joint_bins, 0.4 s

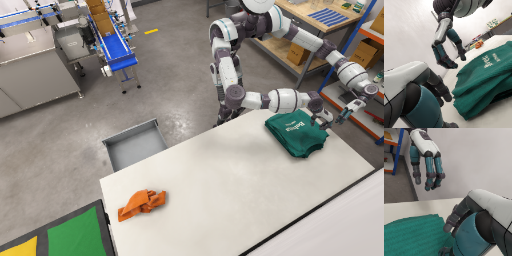R joints 101 23 -84 87 66 -57 22, 804 102 963, -1 -1 -100, 72 70 -1, 30, tips 21 33 153, 30 83 154, 6 83 155. L joints 80 48 -59 62 135 -66 -85, 828 307 917, 12 -48 -87, -23 84 -49, 44, tips 21 -26 153, 30 -90 155, 6 -90 155. Torso joints 477. Base. Camera 1195 -943 2094, -54 23 -81, 44 89 -5

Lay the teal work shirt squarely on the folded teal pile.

123 104 127 91 129 137 115 64 128 128 128 128 128 128 128 128 128 118 120 137 115 142 123 111 93 128 128 128 128 128 128 128 128 128 128 128 128 128
